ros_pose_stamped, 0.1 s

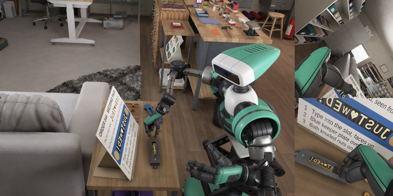R 497 -15 67, -15 28 -95, 98 -7 -18, 3, tips 15 33 124, 16 58 126, 7 44 68, -10 41 61, -21 40 56. L 401 446 377, 65 -75 11, -76 -65 1, 96, tips 15 12 123, 21 -106 124, 4 -106 125, -13 -107 122, -28 -104 102. Base. Camera 678 1100 1029, -10 -84 -54, -99 9 6
right_pose: {position: {x: 0.4968, y: -0.0151, z: 0.0667}, orientation: {x: -0.730, y: -0.664, z: -0.037, w: 0.157}}
right_gripper: {position: 0.0030}
right_thumb: {thumb_x: 0.0148, thumb_y: 0.0333, thumb_z: 0.1242}
right_index: {index_x: 0.0159, index_y: 0.0584, index_z: 0.1260}
right_middle: {middle_x: 0.0068, middle_y: 0.0442, middle_z: 0.0683}
right_ring: {ring_x: -0.0103, ring_y: 0.0411, ring_z: 0.0610}
right_little: {little_x: -0.0213, little_y: 0.0401, little_z: 0.0555}
left_pose: {position: {x: 0.4009, y: 0.4461, z: 0.3770}, orientation: {x: 0.608, y: -0.273, z: 0.676, w: 0.314}}
left_gripper: {position: 0.0960}
left_thumb: {thumb_x: 0.0151, thumb_y: 0.0120, thumb_z: 0.1231}
left_index: {index_x: 0.0211, index_y: -0.1056, index_z: 0.1242}
left_middle: {middle_x: 0.0040, middle_y: -0.1062, middle_z: 0.1253}
left_ring: {ring_x: -0.0126, ring_y: -0.1069, ring_z: 0.1215}
left_little: {little_x: -0.0281, little_y: -0.1044, little_z: 0.1022}
base: {forward: 0.0000, left: 0.0000, turn_left: 0.000}

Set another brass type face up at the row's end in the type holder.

right_pose: {position: {x: 0.4961, y: -0.0083, z: 0.0628}, orientation: {x: -0.728, y: -0.666, z: -0.038, w: 0.160}}
right_gripper: {position: 0.0000}
right_thumb: {thumb_x: 0.0160, thumb_y: 0.0391, thumb_z: 0.1233}
right_index: {index_x: 0.0167, index_y: 0.0532, index_z: 0.1245}
right_middle: {middle_x: 0.0067, middle_y: 0.0441, middle_z: 0.0688}
right_ring: {ring_x: -0.0100, ring_y: 0.0408, ring_z: 0.0609}
right_little: {little_x: -0.0208, little_y: 0.0402, little_z: 0.0556}
left_pose: {position: {x: 0.4008, y: 0.4457, z: 0.3772}, orientation: {x: 0.608, y: -0.274, z: 0.676, w: 0.315}}
